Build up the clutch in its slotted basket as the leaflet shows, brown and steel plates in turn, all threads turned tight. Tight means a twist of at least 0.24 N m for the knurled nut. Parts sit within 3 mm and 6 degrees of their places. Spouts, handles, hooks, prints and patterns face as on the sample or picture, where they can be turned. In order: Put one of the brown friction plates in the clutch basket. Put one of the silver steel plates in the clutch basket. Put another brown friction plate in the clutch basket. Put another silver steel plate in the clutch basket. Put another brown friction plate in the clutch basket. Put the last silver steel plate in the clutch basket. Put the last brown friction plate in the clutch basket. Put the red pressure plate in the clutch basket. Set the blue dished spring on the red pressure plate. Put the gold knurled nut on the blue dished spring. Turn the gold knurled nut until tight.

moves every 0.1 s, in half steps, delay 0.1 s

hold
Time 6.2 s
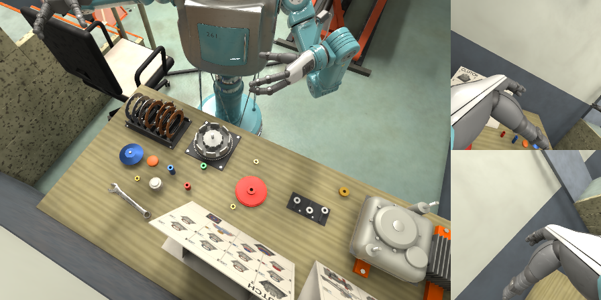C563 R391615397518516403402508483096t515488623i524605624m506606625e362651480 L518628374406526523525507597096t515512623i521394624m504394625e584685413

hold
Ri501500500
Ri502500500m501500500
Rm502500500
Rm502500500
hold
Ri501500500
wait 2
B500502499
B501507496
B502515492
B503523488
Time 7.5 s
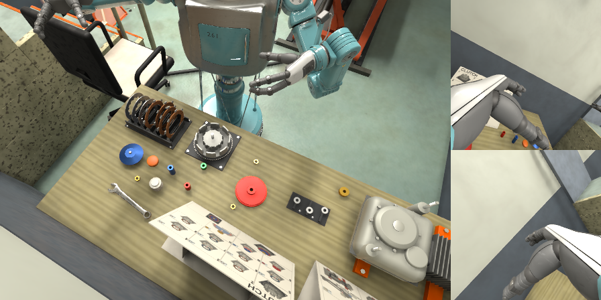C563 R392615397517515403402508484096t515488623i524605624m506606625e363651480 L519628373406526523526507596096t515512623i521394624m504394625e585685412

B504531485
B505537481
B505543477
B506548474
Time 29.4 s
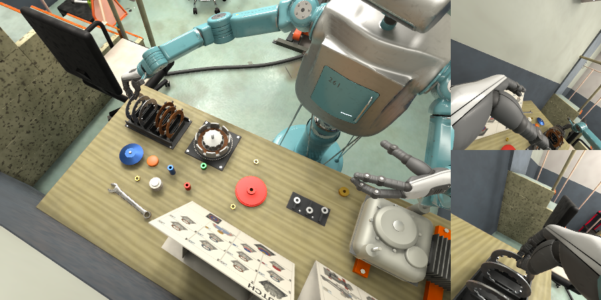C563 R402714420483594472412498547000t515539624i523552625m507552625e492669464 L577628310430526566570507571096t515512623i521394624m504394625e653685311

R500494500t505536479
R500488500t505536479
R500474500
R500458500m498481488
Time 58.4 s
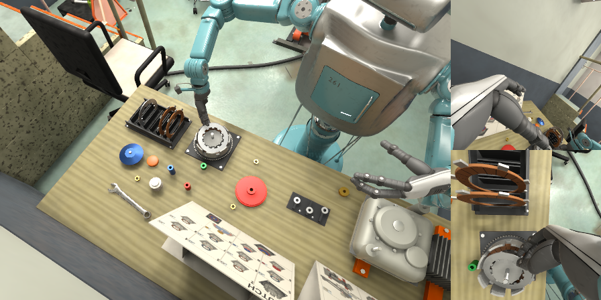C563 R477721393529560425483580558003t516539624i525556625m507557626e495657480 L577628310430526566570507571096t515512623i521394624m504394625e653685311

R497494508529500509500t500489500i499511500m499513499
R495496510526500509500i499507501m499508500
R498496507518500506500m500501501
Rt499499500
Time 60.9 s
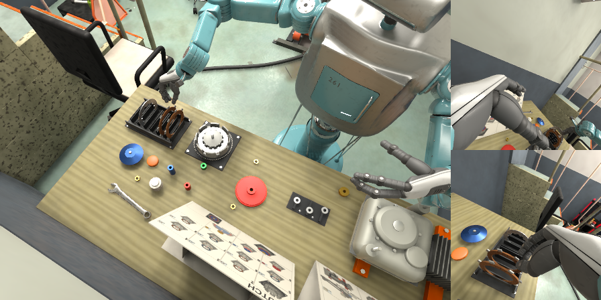C563 R444699404490595470414507551011t515534624i524560625m506560625e492653475 L577628310430526566570507571096t515512623i521394624m504394625e653685311

R487500503502494509500
R493500501501496504500
hold
R498500501
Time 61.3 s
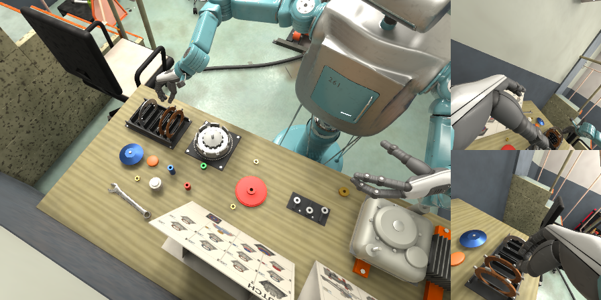C563 R441699404486595471411500546011t515534624i524560625m506560625e492653476 L577628310430526566570507571096t515512623i521394624m504394625e653685311

hold
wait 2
R499506498
R497514497
R496526493
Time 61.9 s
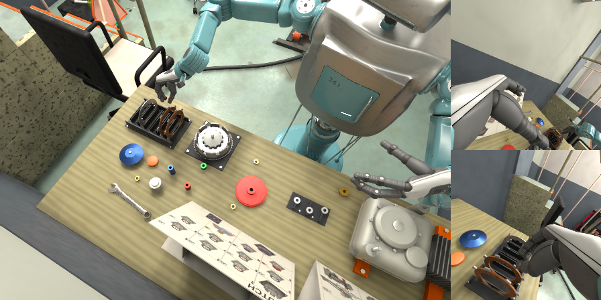C563 R441700404485595471411501546011t515534624i524560625m506560625e492653476 L577628310430526566570507571096t515512623i521394624m504394625e653685311

R494536490498500501500
R495540488
R495536491
R495530491
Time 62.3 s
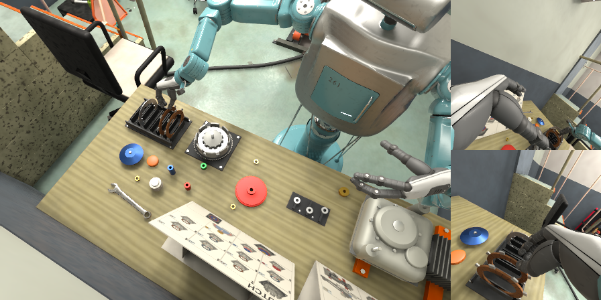C563 R439707402485594471411500547011t515534624i524560625m506560625e492655474 L577628310430526566570507571096t515512623i521394624m504394625e653685311

R496526493t500502500i500497500m500497500
R498518494t500505500i500495500m500495500
R499512496i500495500m500495500
R499506498t500504500i500494500m500495500
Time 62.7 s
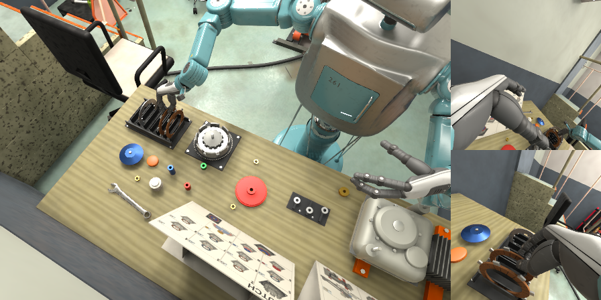C563 R439711401485594471411500546005t515537624i524557626m506557626e492658472 L577628310430526566570507571096t515512623i521394624m504394625e653685311

Rt500504500i500494500m500495500
Rt501507497i499496498m500496498
Rt503523490i497490495m499491494
Rt505536479i496484490m498485489
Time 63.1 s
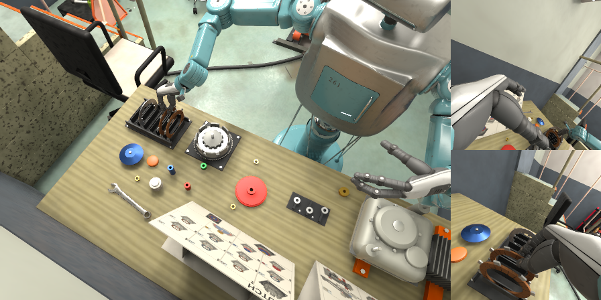C563 R439712401485594471411500546000t515538624i524553626m507553625e492658472 L577628310430526566570507571096t515512623i521394624m504394625e653685311

Rt505538478i496482490m498483489
Ri496481490m498482489
R500496500i498480490
R500490500
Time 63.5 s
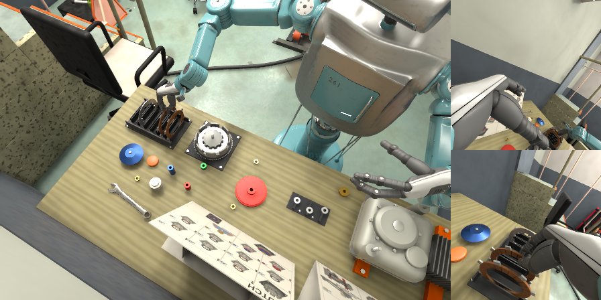C563 R439712401485594471411500546000t515541623i524553625m506553624e492658472 L577628310430526566570507571096t515512623i521394624m504394625e653685311

R500476500i495481491
R500462500498500501500
R500444500495500504500e499474511
R501428502491500505500e501472517
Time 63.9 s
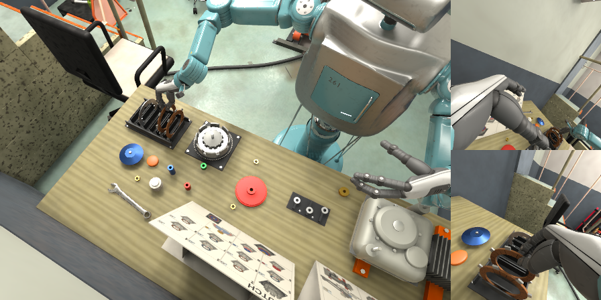C563 R439706401484594470411500547000t515541623i525553625m506553624e492657473 L576628310430526566570507571096t515512623i521394624m504394625e653685311

R503414503485500507500e505470525
R503404503478500511500e510472533
R504404502474500512500
R507412502472502508500
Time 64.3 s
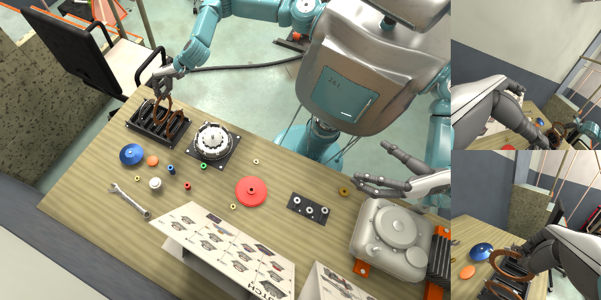C563 R439687401478588458412500547000t515541623i525552625m506554625e493651478 L577628310430526566570507571096t515512623i521394624m504394625e653685311

R513426500475504498500
R519442497477504485500
R526458496481504477500
R530470495481504472500
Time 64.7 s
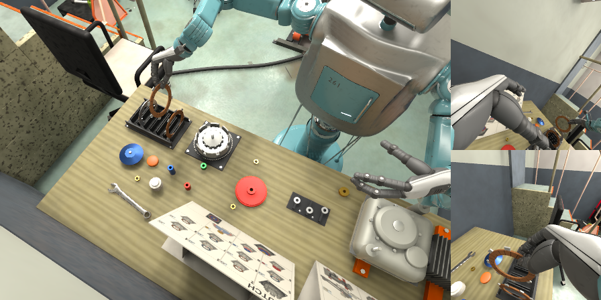C563 R442673400481581444413513548000t515541623i525552625m506554625e495647483 L577628310430526566570507571096t515512623i521394624m504394625e653685311

R532478494483504467500
R533488493484504466500
R532500491484504466500
R533514493484506466500
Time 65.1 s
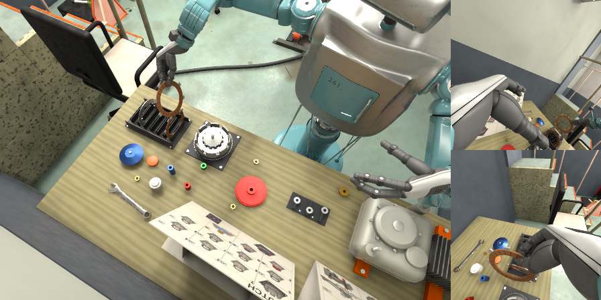C563 R450669398497576435421538548000t515541623i525552625m506554625e495645483 L577628310430526566570507571096t515512623i521394624m504394625e653685311

R532526494484506466500
R532536494483504467500
R532540494481504466500
R535542494483504465500
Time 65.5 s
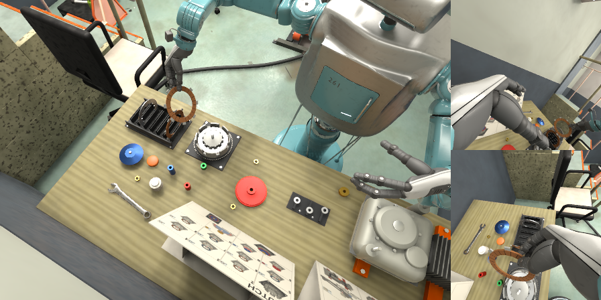C563 R457674397512566426435561544000t515541623i525552625m506554625e496645485 L577628310430526566570507571096t515512623i521394624m504394625e653685311

R535546494484504466500
R535552494484504466500
R533564493484506466500t507536479i494481490
R532578494484506466500
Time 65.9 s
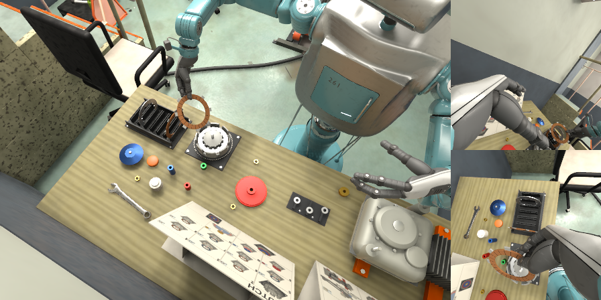C563 R465684395525552418454581538000t515541623i525552625m506554625e498645489 L577628310430526566570507571096t515512623i521394624m504394625e653685311

R535590494483504467500
R535598494483504467500
R532596494484504469500
R527588495487504472500
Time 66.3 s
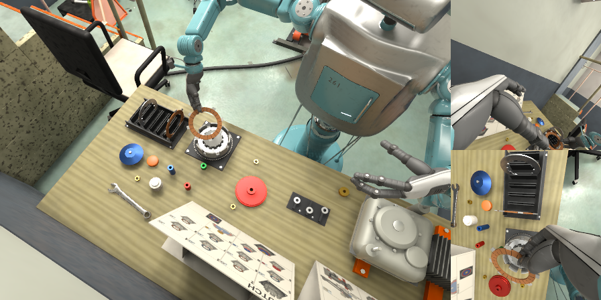C563 R472703393532535412477593529000t515541623i522553625m506553624e499646490 L577628310430526566570507571096t515512623i521394624m504394625e653685311

R523566496490504479500
R514540498495502488500
R507522499498500494500
R504510499497500497500
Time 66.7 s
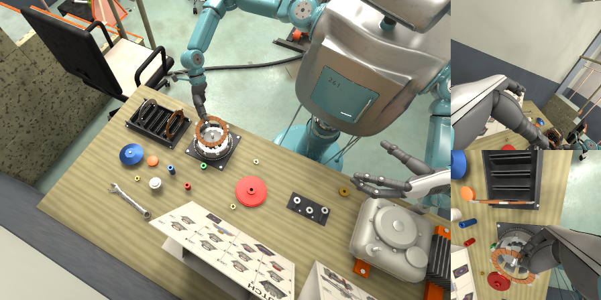C563 R476715393534525410490597523000t515541623i522553625m506553624e498651488 L577628310430526566570507571096t515512623i521394624m504394625e653685311

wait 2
R500500500
hold
Rt505536479m499483490
R500500500
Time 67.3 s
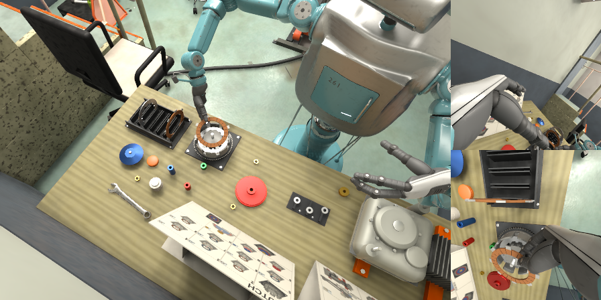C563 R477716392535524409491597523000t515541623i522553625m506553624e498651488 L577628310430526566570507571096t515512623i521394624m504394625e653685311

R502504499501500502500
R502510496504502505500
R502518493505502506500
R502522493505502506500
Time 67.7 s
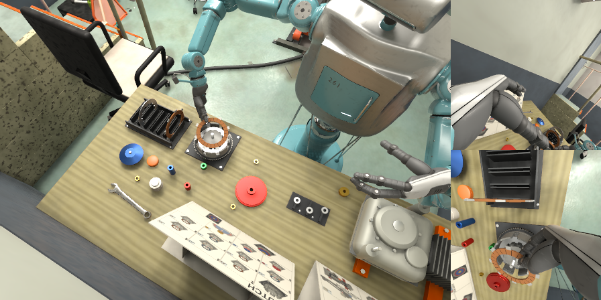C563 R477717392534526410490597524000t515541623i522553625m506553624e498652488 L577628310430526566570507571096t515512623i521394624m504394625e653685311

R502522496
R502518499501500502500
R500514500
R500508500
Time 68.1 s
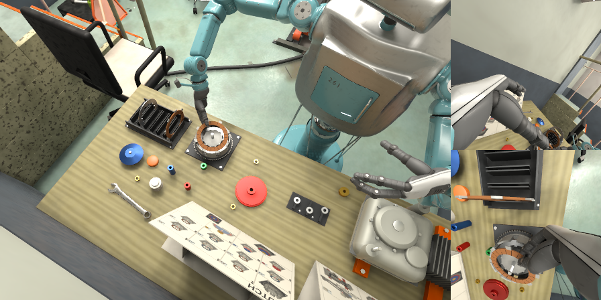C563 R477721391532529410487596526000t515541623i522553625m506553624e497653486 L577628310430526566570507571096t515512623i521394624m504394625e653685311

hold
hold
R500500500511500504500t502519492i499489496m500491496
R498496501521500506500t500499500i500499500m500499500
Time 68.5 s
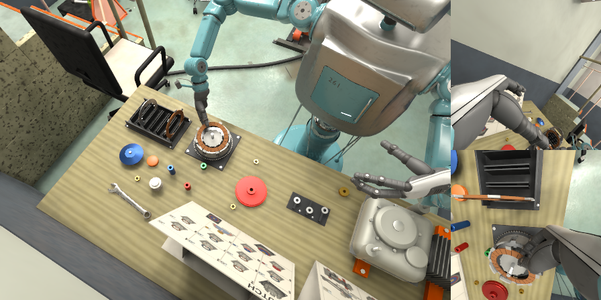C563 R477722391532529410487596526000t515541623i522553625m506553624e497654486 L577628310430526566570507571096t515512623i521394624m504394625e653685311

R498492501526500509500i500501500m500501500
R498492504529500509500t500499499i499501499m499501499
R498492507532500510500t500499499i499502499m500502499e490496482
R498492507532500510500t500498500i499503500m500502500
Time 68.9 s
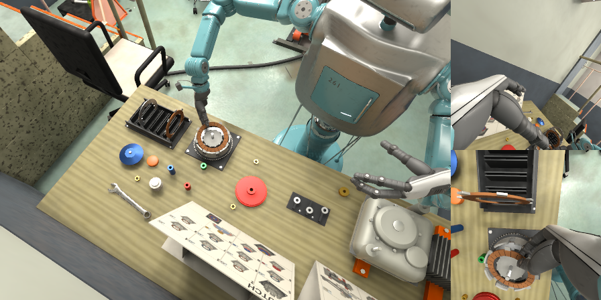C563 R477722392530547417481588543002t515538624i522555625m506555625e496654484 L577628310430526566570507571096t515512623i521394624m504394625e653685311

R498492507532500510500t500491500i500509500m500509500
R498494507531500508500t500490501i501510500m500511500
R497494508529500509500i502508500m500509500
R497494508528500508500
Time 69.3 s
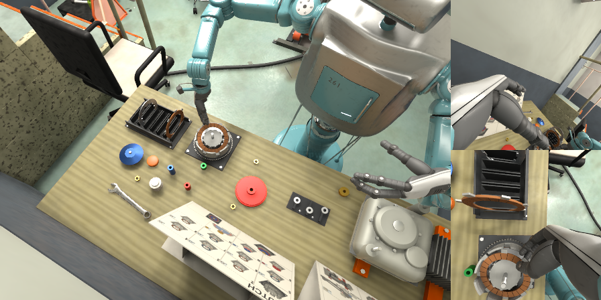C563 R476721394526566430476575562017t515531624i522563625m506563625e493654479 L577628310430526566570507571096t515512623i521394624m504394625e653685311

R498496504520500504500t501498500m500501500
hold
R501500502503500500500
hold
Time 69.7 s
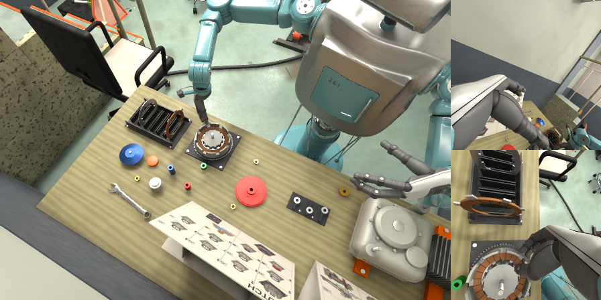C563 R476721395523576440473565571025t515527624i523567625m506567625e492655474 L577628310430526566570507571096t515512623i521394624m504394625e653685311

hold
R499500498
hold
R496494501500498503500t500504500i501496500m500496500
R490486503501496504500
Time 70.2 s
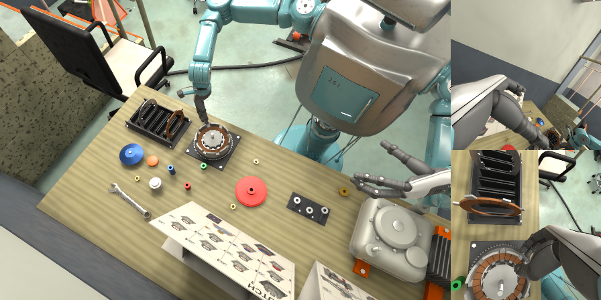C563 R476721395523577440473564572025t515527624i523567625m506567625e492655474 L577628310430526566570507571096t515512623i521394624m504394625e653685311

R478470508504494507500i500496500m500496500
R462452514506490513500t500503500i500496500m500496500
R447438519508484519500
R436426521511482522500t500500501i500499500m501500500
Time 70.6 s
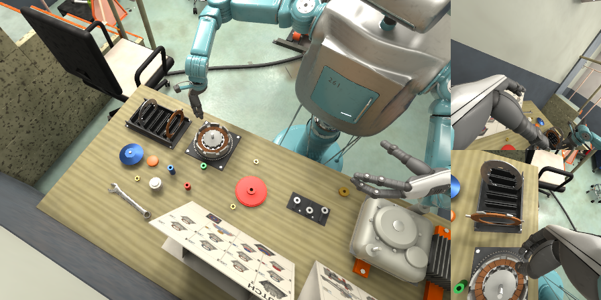C563 R470713398520580444464560572015t516532624i524561625m506562625e492654475 L577628310430526566570507571096t515512623i521394624m504394625e653685311

R430426523512480524500t500506499i499497499m500497499
R426436524512478526500t499500500i500499500m500499500
R423450527512478529500t500505499i500498500m500498500
R421460525512478529500t501511496i499494498m500495498
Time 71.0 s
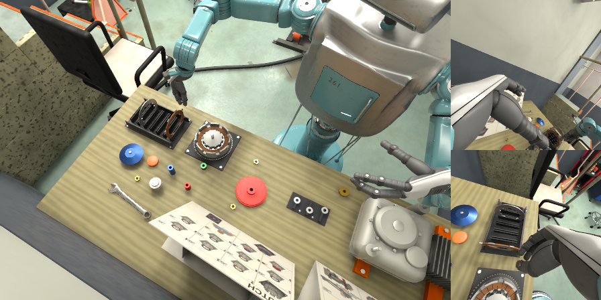C563 R454699403513587453443545569010t515534624i524559625m506560625e491650475 L577628310430526566570507571096t515512623i521394624m504394625e653685311

R420470526513476528500t500501500i500499500m500499500
R420480526513476528500t499496502i500503501m500502501
R418496528513476531500
R420512529513476531500t500496501
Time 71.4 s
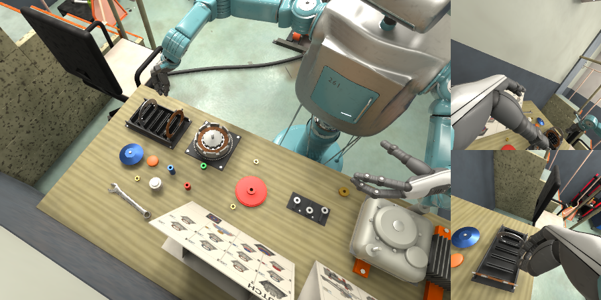C563 R437693409502593463425526560008t515536624i523559625m506559625e491649475 L577628310430526566570507571096t515512623i521394624m504394625e653685311

R426524527512478529500
R433530523511480525500e502500506
R447528519508486519500
R466518513505492515500
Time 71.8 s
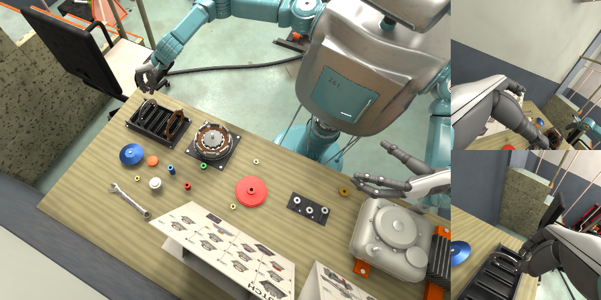C563 R421698414489595471413505549012t515534624i523560626m506560625e492650476 L577628310430526566570507571096t515512623i521394624m504394625e653685311

R484512506502494509500
R493506504
hold
hold
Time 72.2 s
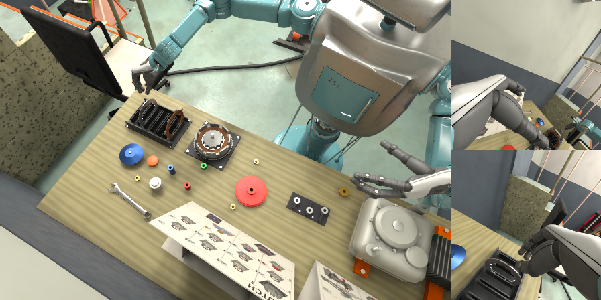C563 R417700416485595472411500546012t515534624i523560626m506560625e492650476 L577628310430526566570507571096t515512623i521394624m504394625e653685311

hold
R500500500
Re502516499
R499500498e502528496
Re503528497
Re503528497
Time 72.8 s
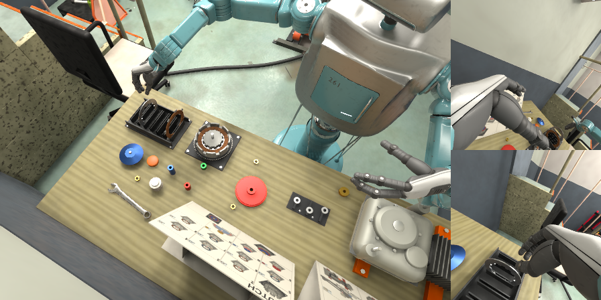C563 R417700416485595472411500546012t515534624i523560626m506560625e492653476 L577628310430526566570507571096t515512623i521394624m504394625e653685311

Re504528499
Re503532495
Re506534495
Re507540489
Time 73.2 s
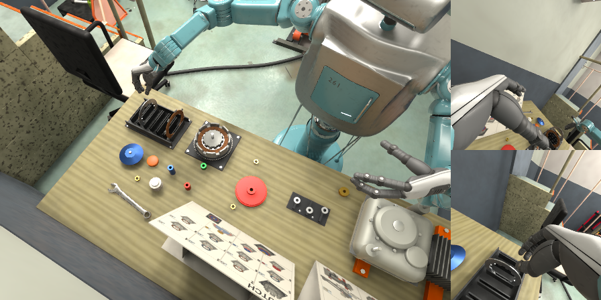C563 R417700415485595471411500546012t515534624i523560626m506560625e493659475 L577628310430526566570507571096t515512623i521394624m504394625e653685311

Re508546485
Re510548484
Re510550478
Re512554471
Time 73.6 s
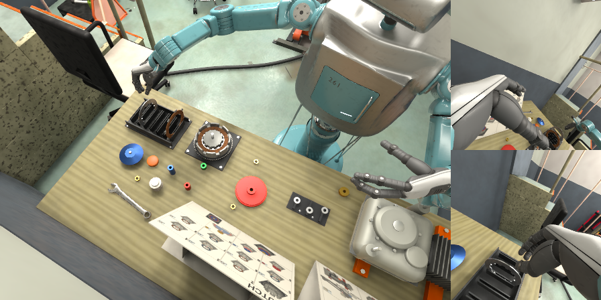C563 R417700415485595471411500546012t515534624i523560626m506560625e494668472 L577628310430526566570507571096t515512623i521394624m504394625e653685311

Re514554464
Re515552459
Re516550454
Re517548449
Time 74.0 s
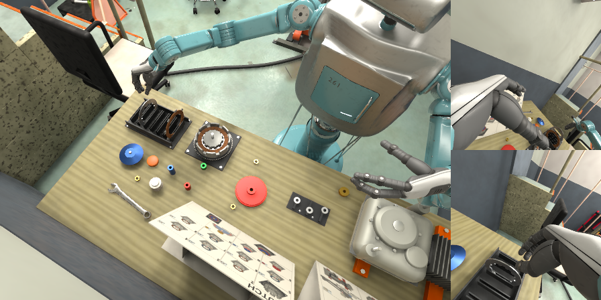C563 R417700415485595471411500546012t515534624i523560626m506560625e497679465 L577628310430526566570507571096t515512623i521394624m504394625e653685311

Re517542446
R500500500e512526461
hold
hold
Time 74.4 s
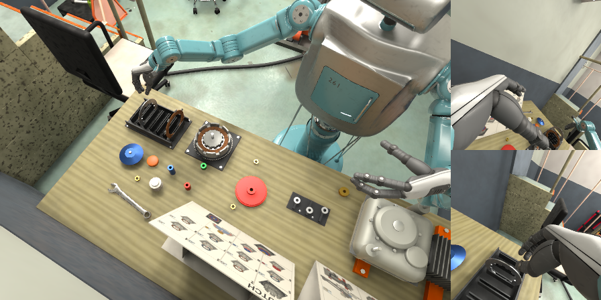C563 R417700415485595471411500546012t515534624i523560626m506560625e501688456 L577628310430526566570507571096t515512623i521394624m504394625e653685311

hold
R500506497
R500514497
R499528496501500502500
